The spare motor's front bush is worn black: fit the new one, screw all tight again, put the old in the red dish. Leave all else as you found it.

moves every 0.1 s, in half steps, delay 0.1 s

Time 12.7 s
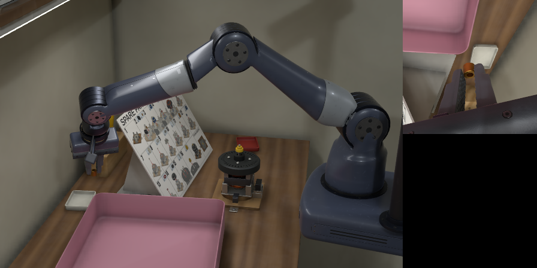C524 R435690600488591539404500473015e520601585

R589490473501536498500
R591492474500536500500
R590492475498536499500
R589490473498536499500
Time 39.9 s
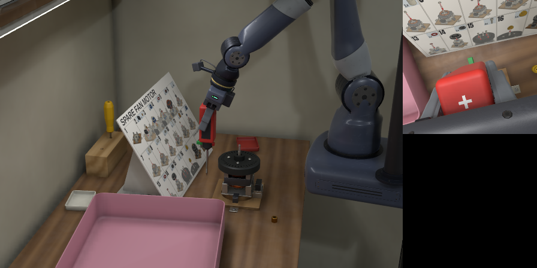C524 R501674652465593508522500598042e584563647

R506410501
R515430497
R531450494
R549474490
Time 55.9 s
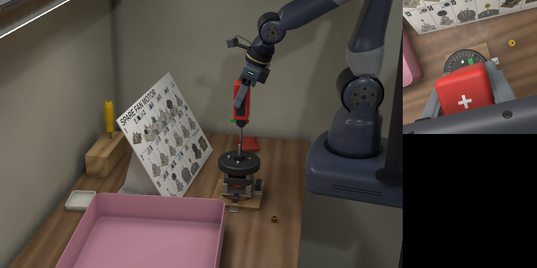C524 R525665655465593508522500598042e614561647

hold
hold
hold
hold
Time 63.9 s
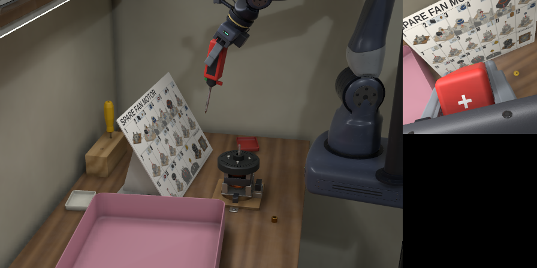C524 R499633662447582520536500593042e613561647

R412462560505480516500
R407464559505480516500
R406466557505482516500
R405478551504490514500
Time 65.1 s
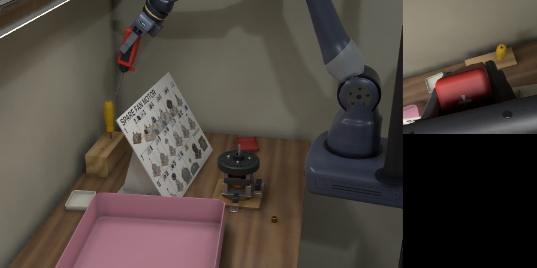C524 R441640686442580513521500598042e557576659

R460598508493500474500
R467598507493500474500
R471590507495500475500
R478572504497500480500
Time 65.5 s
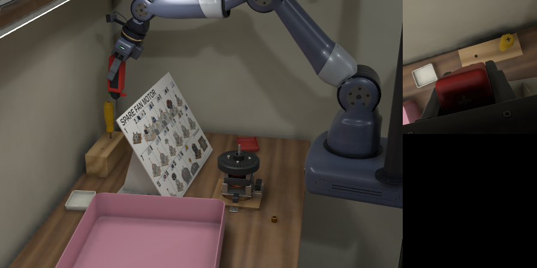C524 R432664688461592508521500598042e539593663

R485550503498500487500
R495524502498500495500
hold
hold
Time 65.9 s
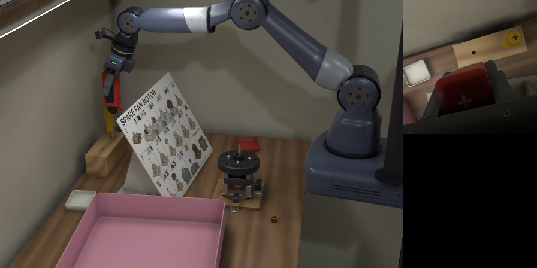C524 R430669688465593508521500598042e533601664

hold
R502498501
hold
R492502502
R471512507501500498500
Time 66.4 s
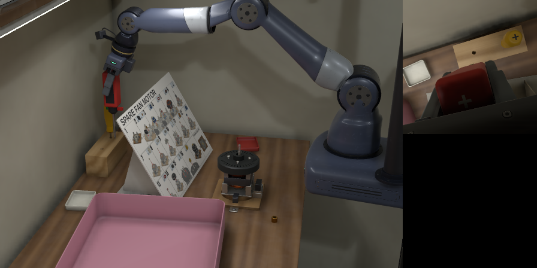C524 R429670688465593508521500598042e532602665

R456524511
R453530511
R467526507
R485524503
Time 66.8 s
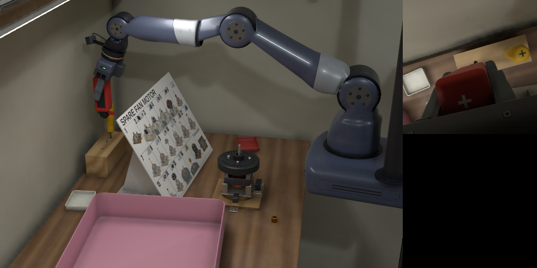C524 R420677690466594508521500598042e523620666

R497522501
R502520501
R504512502
R504502500
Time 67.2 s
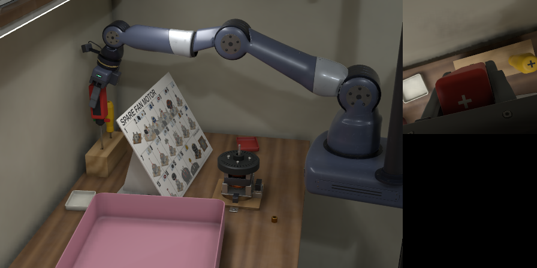C524 R419681690465593508521500598042e523622667

hold
hold
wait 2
R507494499
hold
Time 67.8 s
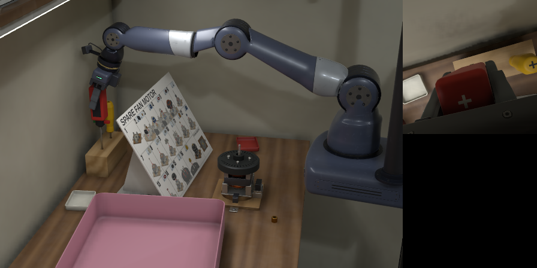C524 R419682690465593508521500598042e523621666

hold
hold
R504518500
R504538500
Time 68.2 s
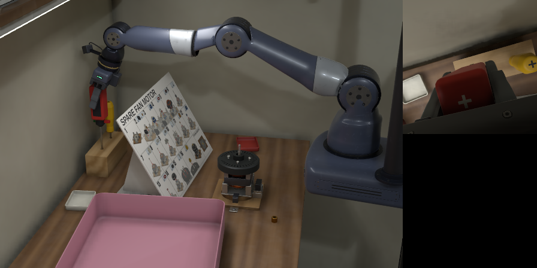C524 R419681690465593508521500598042e523621666

R504554500
R504576502
R504588502
R502536501
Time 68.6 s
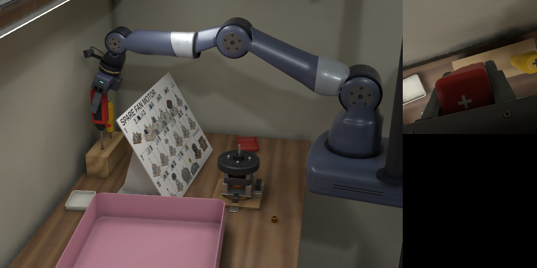C524 R420694690466594508521500598042e522624667

R504506500
hold
hold
R504498502500500500520
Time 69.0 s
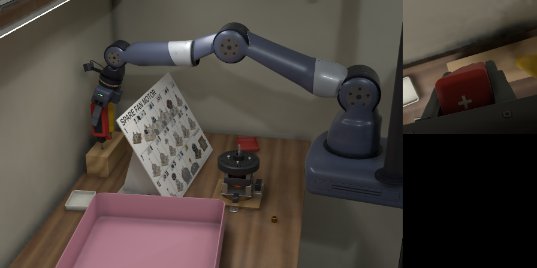C524 R420695690465593508521500598042e522625667

hold
hold
hold
hold
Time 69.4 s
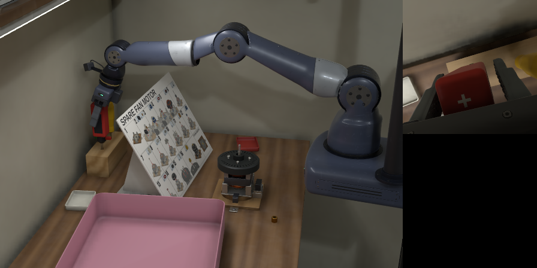C524 R420695690465593508521500598062e522625667

hold
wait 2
R503472499
R504444500
R513422498
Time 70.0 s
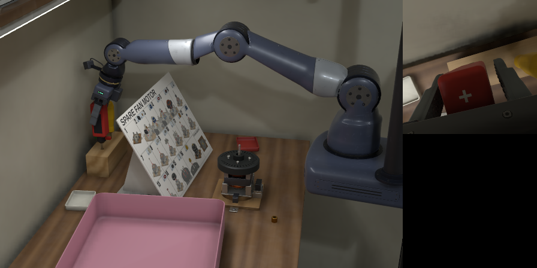C524 R420689690465593508521500598062e523622667

R528416494
R549416490
R566424487
R578428485
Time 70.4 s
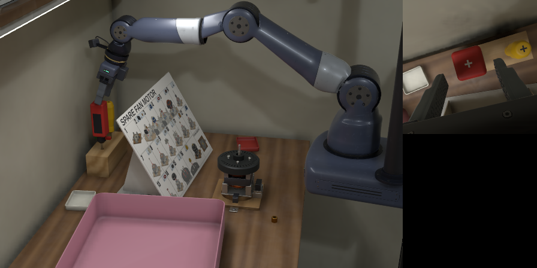C524 R429672688465593508521500598062e531603665

R585434481
R594446480
R599464480
R602482479
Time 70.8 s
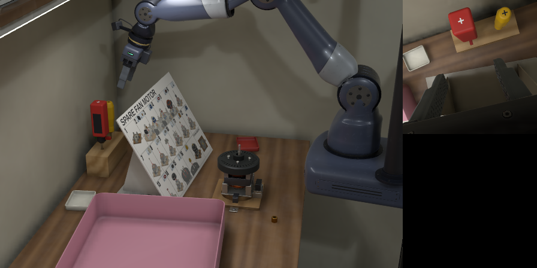C524 R448660684465593508521500598062e549582661

R603494477
R597500479
R587500481498502499480
R574506476497502496500
